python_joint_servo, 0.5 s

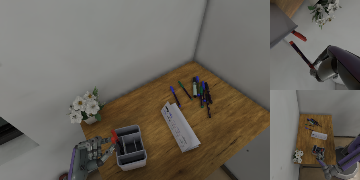R joints 12 71 15 -107 -103 13, 406 -295 203, -81 -50 30, 56 -81 17, 0, tips 14 39 122, 16 60 122, 6 34 79, -8 30 71, -17 31 63. Torso joints 559. Camera 259 -147 638, 22 -63 -75, -97 -24 -8
arm.servo_j([0.215, 1.244, 0.015, -1.864, -1.792, 0.226])
arm.gripper.move(0.000)
arm.move_thumb(0.014, 0.039, 0.122)
arm.move_index(0.016, 0.060, 0.122)
arm.move_middle(0.006, 0.034, 0.079)
arm.move_ring(-0.008, 0.030, 0.071)
arm.move_little(-0.017, 0.031, 0.063)
torso.move(0.559)

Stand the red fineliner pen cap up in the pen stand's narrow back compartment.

arm.servo_j([0.238, 1.210, 0.041, -1.879, -1.871, 0.171])
arm.move_thumb(0.015, 0.044, 0.121)
arm.move_index(0.017, 0.057, 0.121)
arm.move_middle(0.006, 0.034, 0.078)
arm.move_ring(-0.008, 0.030, 0.070)
arm.move_little(-0.017, 0.032, 0.065)
